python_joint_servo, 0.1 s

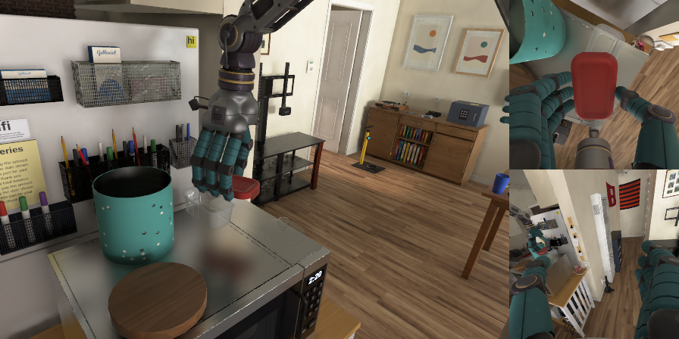R joints 20 19 -5 126 78 73 -50, 608 -96 660, 38 92 -7, 90 -39 -19, 202, tips 0 -119 232, 37 116 235, 0 116 235, -37 116 235. L joints 54 12 -9 98 -10 50 102, 313 802 470, 1 5 -100, 93 -36 0, 91, tips 0 61 232, 37 -58 235, 0 -58 235, -37 -58 235. Torso joints 369. Camera -453 718 825, 92 2 -39, 5 -100 7
right.servo_j([0.346, 0.334, -0.085, 2.201, 1.353, 1.275, -0.878])
right.gripper.move(0.202)
right.move_thumb(0.000, -0.119, 0.232)
right.move_index(0.037, 0.116, 0.235)
right.move_middle(0.000, 0.116, 0.235)
right.move_ring(-0.037, 0.116, 0.235)
left.servo_j([0.941, 0.203, -0.149, 1.717, -0.181, 0.869, 1.779])
left.gripper.move(0.091)
left.move_thumb(0.000, 0.061, 0.232)
left.move_index(0.037, -0.058, 0.235)
left.move_middle(0.000, -0.058, 0.235)
left.move_ring(-0.037, -0.058, 0.235)
torso.move(0.369)

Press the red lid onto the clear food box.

right.servo_j([0.346, 0.335, -0.085, 2.200, 1.351, 1.277, -0.878])
left.servo_j([0.985, 0.302, -0.109, 1.581, -0.150, 0.888, 1.501])
left.gripper.move(0.077)
left.move_thumb(0.000, 0.030, 0.226)
left.move_index(0.037, -0.041, 0.232)
left.move_middle(0.000, -0.041, 0.232)
left.move_ring(-0.037, -0.041, 0.232)
